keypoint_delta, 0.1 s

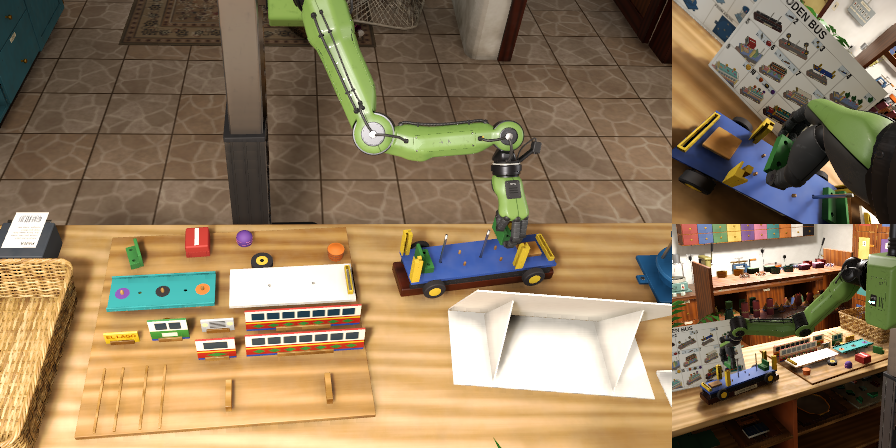R 430 1025 993, -4 100 1, 19 2 -98, 53, tips 16 10 124, 24 78 125, 7 79 125, -10 43 56. Base. Camera 1172, 3 72 70, 100 -4 0

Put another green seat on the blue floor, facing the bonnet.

R500510500503501485497500514t501516499i499492499m500493499r500500500 B500500500
